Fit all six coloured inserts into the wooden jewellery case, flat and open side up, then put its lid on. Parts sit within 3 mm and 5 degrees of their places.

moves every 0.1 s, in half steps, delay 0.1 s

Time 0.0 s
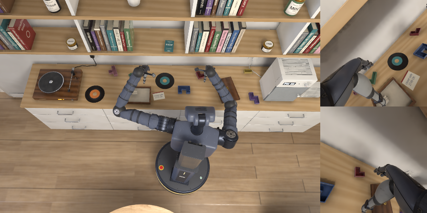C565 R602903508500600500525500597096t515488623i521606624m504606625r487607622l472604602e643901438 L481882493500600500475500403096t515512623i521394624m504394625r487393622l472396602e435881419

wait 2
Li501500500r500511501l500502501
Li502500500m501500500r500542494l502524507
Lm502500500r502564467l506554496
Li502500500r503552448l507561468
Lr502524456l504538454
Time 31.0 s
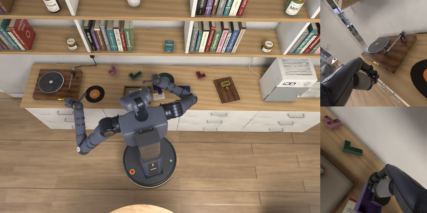C565 R490933505502600498491502600000t516539625i524552626m507553626r490543556l478542551e564912457 L331929458489597522586521453000t515455623i524449625m506449624r490457556l478458551e370914359

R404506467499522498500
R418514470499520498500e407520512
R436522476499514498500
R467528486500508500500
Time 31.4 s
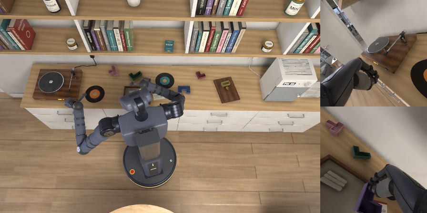C565 R472936499502600497505503600000t516539625i524552626m507553626r490543556l478542551e543917459 L331929458489597522586521453000t515455623i524449625m506449624r490457556l478458551e370914359

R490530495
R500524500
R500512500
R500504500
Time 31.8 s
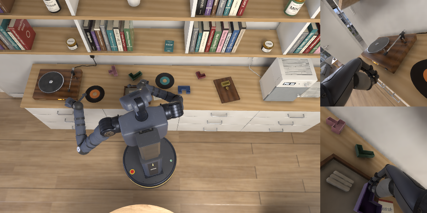C565 R471941498502600497507503600000t516539625i524552626m507553626r490543556l478542551e543919458 L331929458489597522586521453000t515455623i524449625m506449624r490457556l478458551e370914359

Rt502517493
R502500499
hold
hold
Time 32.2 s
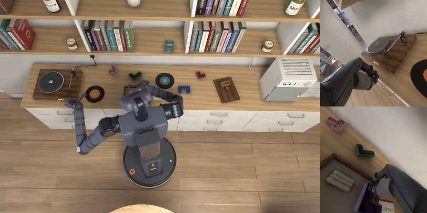C565 R471941498502600497506503600000t516539624i524552626m507553626r490543556l478542551e543919457 L331929458489597522586521453000t515455623i524449625m506449624r490457556l478458551e370914359

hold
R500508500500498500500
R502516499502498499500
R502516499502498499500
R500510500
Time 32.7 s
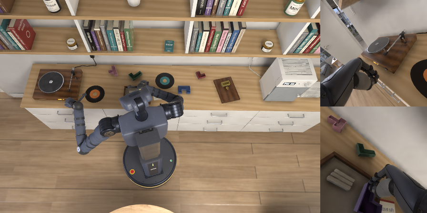C565 R471944498503600497505502600000t516539624i524552626m507553626r490543556l478542551e544920457 L331929458489597522586521453000t515455623i524449625m506449624r490457556l478458551e370914359

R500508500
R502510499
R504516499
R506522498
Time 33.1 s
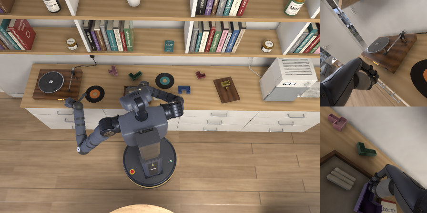C565 R472946498503600497505502600000t516539624i524552626m507553626r490543556l478542551e545920456 L331929458489597522586521453000t515455623i524449625m506449624r490457556l478458551e370914359

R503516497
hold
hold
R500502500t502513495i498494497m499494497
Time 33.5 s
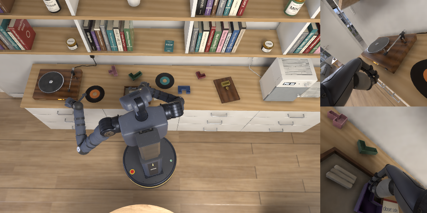C565 R472948498503600498505502600000t516539624i524552626m507553626r490543556l478542551e545921455 L331929458489597522586521453000t515455623i524449625m506449624r490457556l478458551e370914359

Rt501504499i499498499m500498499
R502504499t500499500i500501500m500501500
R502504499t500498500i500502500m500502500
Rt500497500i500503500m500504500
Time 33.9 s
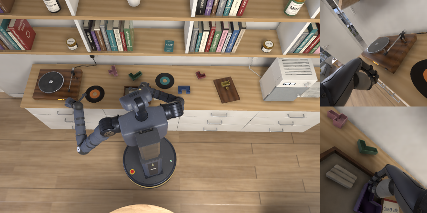C565 R472949498503600498505502600002t516537625i524554626m507554626r490543556l478542551e546921454 L331929458489597522586521453000t515455623i524449625m506449624r490457556l478458551e370914359

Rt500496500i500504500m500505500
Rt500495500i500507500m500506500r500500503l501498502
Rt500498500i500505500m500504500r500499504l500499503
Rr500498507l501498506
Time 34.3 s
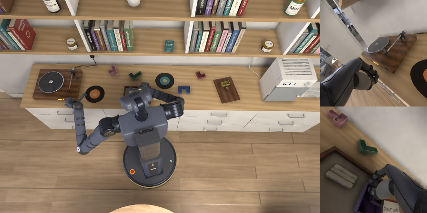C565 R472949498503600497505502600012t516533625i524560626m507560626r490542558l478540553e546921454 L331929458489597522586521453000t515455623i524449625m506449624r490457556l478458551e370914359

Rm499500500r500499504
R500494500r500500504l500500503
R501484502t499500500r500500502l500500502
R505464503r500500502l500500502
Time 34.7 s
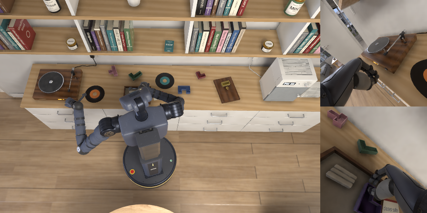C565 R472948498503600498505502600012t515533625i524561626m506560626r490541564l478540558e545921455 L331929458489597522586521453000t515455623i524449625m506449624r490457556l478458551e370914359

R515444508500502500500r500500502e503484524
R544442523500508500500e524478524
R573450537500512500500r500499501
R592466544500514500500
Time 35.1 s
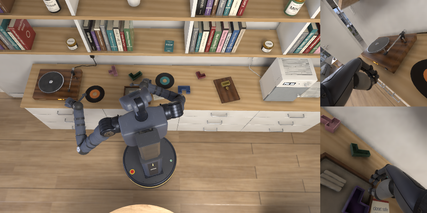C565 R479937501502600498509502600012t515533625i524561626m506560626r490541565l478539559e548918458 L331929458489597522586521453000t515455623i524449625m506449624r490457556l478458551e370914359

R599480546500516500500
R600490545500516500500
R602494544500516500500e570474486
R602498541500516500500e571472483
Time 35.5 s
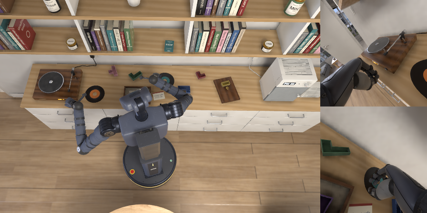C565 R503933512502600497522502598012t515533625i524561626m506560626r490540566l478539559e565912456 L331929458489597522586521453000t515455623i524449625m506449624r490457556l478458551e370914359

R602500541500516500500e565472480
R604500540502518499500
R604500537502518499500
R604500534500518500500
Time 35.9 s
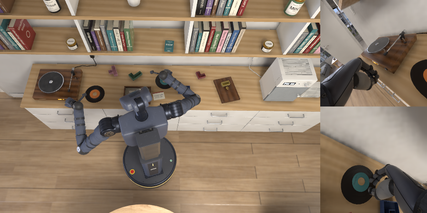C565 R525933521502600497534502594012t515533625i524561626m506560626r490540566l478539559e579906452 L331929458489597522586521453000t515455623i524449625m506449624r490457556l478458551e370914359

R606498533501518502500
R607500528503518500500
R607500526502518499500e546466476
R608500523500518500500e541464480
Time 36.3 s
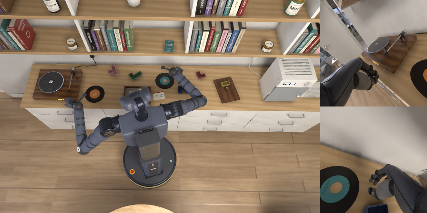C565 R546933527501600498545502589012t515533625i524561626m506560626r490540566l478539559e587901448 L331929458489597522586521453000t515455623i524449625m506449624r490457556l478458551e370914359

R608500523500518500500e537466478
R608500517502520499500
R608498514502520499500
R608500512502520499500
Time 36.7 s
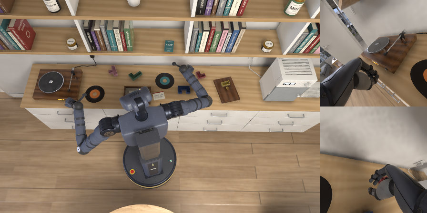C565 R572933532500600498559502581012t515533625i524561626m506560626r490540566l478539559e596892442 L331929458489597522586521453000t515455623i524449625m506449624r490457556l478458551e370914359

R610500510502520499500
R610500505500520500500
R609498500500520500500
R611498496502522499500
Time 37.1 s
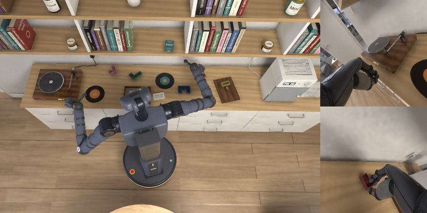C565 R597933534500600498570502571012t515533625i524561626m506560626r490540566l478539559e601887439 L331929458489597522586521453000t515455623i524449625m506449624r490457556l478458551e370914359

R610500492502522499500e518474487
R610500489502522499500e516474488
R609498485502522499500
R606500479502522499500
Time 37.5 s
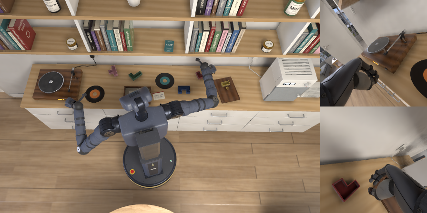C565 R618933532500600499580501560012t515533625i524561626m506560626r490540566l478539559e603883437 L331929458489597522586521453000t515455623i524449625m506449624r490457556l478458551e370914359

R607500476502522499500
R605500472500522500500
R603500466500522500500
R602504461500524497500
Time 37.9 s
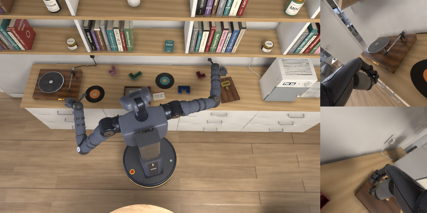C565 R644933526499600499590501544012t515533625i524561626m506560626r490540566l478539559e605880436 L331929458489597522586521453000t515455623i524449625m506449624r490457556l478458551e370914359

R599508458500522497500
R579520463502518499500
R557530471502514499500
R531530484499508498500
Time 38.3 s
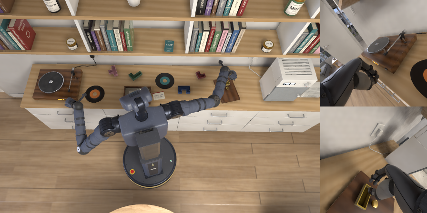C565 R661936519499600500595501532012t515533625i524561626m506560626r490540566l478539559e605879436 L331929458489597522586521453000t515455623i524449625m506449624r490457556l478458551e370914359

R510520496
R500510500
hold
hold
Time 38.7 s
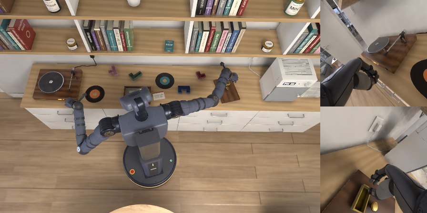C565 R663940517500600500595500530012t515533625i524561626m506560626r490540566l478539559e604882438 L331929458489597522586521453000t515455623i524449625m506449624r490457556l478458551e370914359

hold
R500512500
R500524500502500499500
R498528501
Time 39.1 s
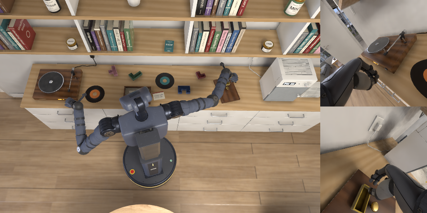C565 R663942517500600500595500530012t515533625i524561626m506560626r490540566l478539559e603883438 L331929458489597522586521453000t515455623i524449625m506449624r490457556l478458551e370914359

R500526500
R500520500
R500514500
R500508500
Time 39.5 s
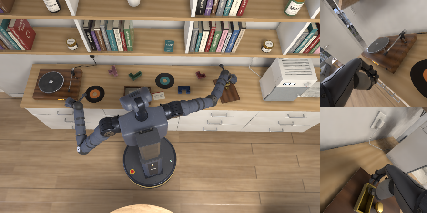C565 R663947517500600500595499530012t515533625i524561626m506560626r490540566l478539559e602885439 L331929458489597522586521453000t515455623i524449625m506449624r490457556l478458551e370914359

hold
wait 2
Rt500506500i500493500m500495500
hold
Rt500506500i499492499m500494500
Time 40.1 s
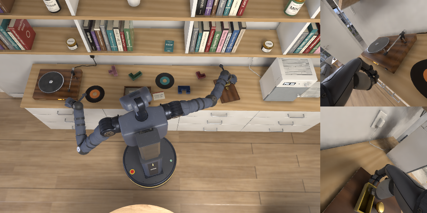C565 R663947517500600500595499530004t515537625i524556626m506557626r490540566l478539559e601885440 L331929458489597522586521453000t515455623i524449625m506449624r490457556l478458551e370914359

Rt500506500i499494499m500494500
Rt500503499i499497499m500499499
Rt501510496i499495498m500497497r500500499l501500499
R500496500t502515494i498493497m500495496r500500497l501500497
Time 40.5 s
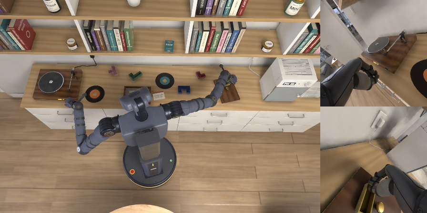C565 R663947517501600500595499530000t515538625i524553626m506554626r490540566l478539559e601885440 L331929458489597522586521453000t515455623i524449625m506449624r490457556l478458551e370914359

R500486500t502516493i498492497m500493496
R500466500r500500497
R502444499t502515494i498491497r500500497l501500498
R502432499m499493497l501501498
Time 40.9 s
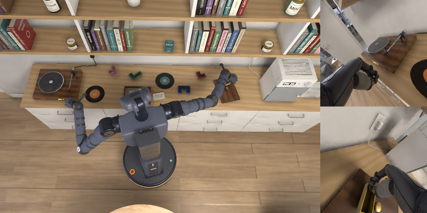C565 R664940518501600500595499530000t515540624i524552626m507554625r490540562l479540556e603882438 L331929458489597522586521453000t515455623i524449625m506449624r490457556l478458551e370914359

R499434498i498492497r500500497l500501498e519460489
R500452500
R500478500r500501497l500500498
hold
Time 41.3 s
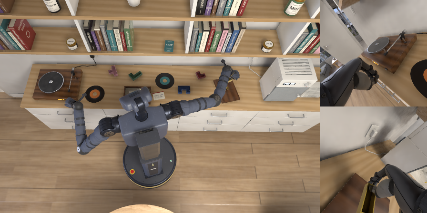C565 R663930517501600500595499530000t515540624i524552626m506554625r490540559l479540554e606876436 L331929458489597522586521453000t515455623i524449625m506449624r490457556l478458551e370914359

Rr500501498l500501498
hold
R493500504500498500500
R481500509500492500500r500501499l500501499
R461500516500484500500
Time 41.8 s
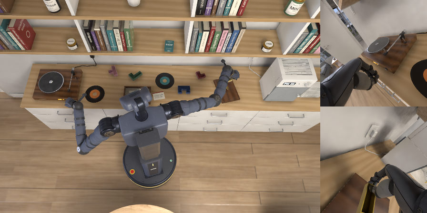C565 R662930518500600500595499531000t515540624i524552626m506554625r490541557l478541552e606876435 L331929458489597522586521453000t515455623i524449625m506449624r490457556l478458551e370914359

R439500524501474502500
R422502529501466502500r500501499
R413502528500462500500
R407502528501462502500
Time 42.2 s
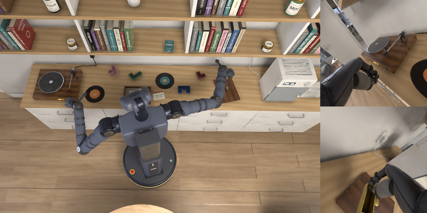C565 R648931523500600501586499550000t515540624i524552626m506554625r490542556l478542551e608876431 L331929458489597522586521453000t515455623i524449625m506449624r490457556l478458551e370914359

R405502525501462502500
R404502520501462502500
R402502519501462502500e502502493
R401502517501462502500e502500496
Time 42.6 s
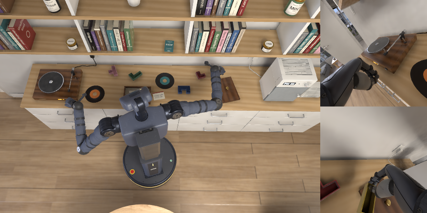C565 R627931528500600502568499573000t515540624i524552626m506554625r490542556l478542551e608878428 L331929458489597522586521453000t515455623i524449625m506449624r490457556l478458551e370914359

R398500514501462502500e500502497
R397502510501462502500e499504498
R396502506501462502500e498502501
R394502503501462502500e498502504
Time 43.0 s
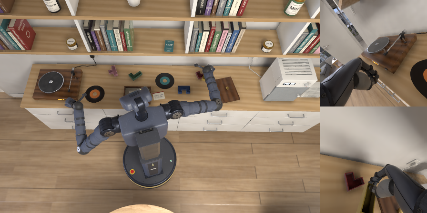C565 R604932531499600502545498589000t515540624i524552626m506554625r490542556l478542551e608878428 L331929458489597522586521453000t515455623i524449625m506449624r490457556l478458551e370914359

R392502501501462502500e497504508
R394502497501464502500e496504511
R393502493501464502500
R392500488501462502500
